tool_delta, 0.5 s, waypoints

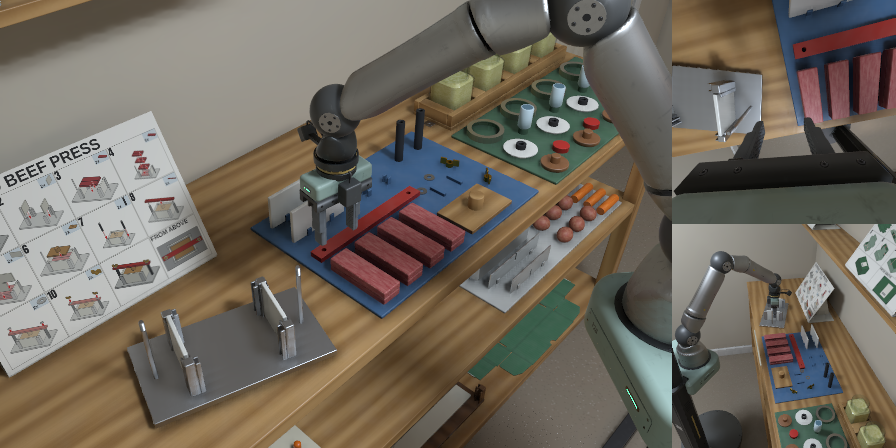R -6 722 873, -1 100 0, 79 1 61, 55. Base. Camera 892, -1 63 78, 100 1 0

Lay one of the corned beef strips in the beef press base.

R501564576499500485500 B500500500
